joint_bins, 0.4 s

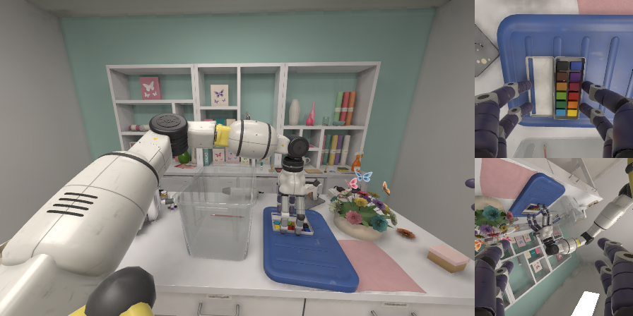R joints 109 53 -87 94 -20 57 56, 687 -132 357, -2 96 -28, -93 9 37, 202, tips 29 -117 235, 29 117 235, -29 117 235, -29 -117 235. L joints -55 147 58 87 -62 81 -104, 767 318 49, 1 1 -100, -84 -55 -1, 117, tips 29 77 235, 29 -65 235, -29 -65 235, -29 77 234. Torso joints 484. Camera 142 63 498, 72 65 -25, 67 -74 0

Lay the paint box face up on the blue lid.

128 128 128 128 128 128 128 255 128 128 128 128 128 128 128 128 128 128 128 128 127 128 128 128 128 127 128 157 128 144 128 128 102 131 128 100 132 128 158 130 128
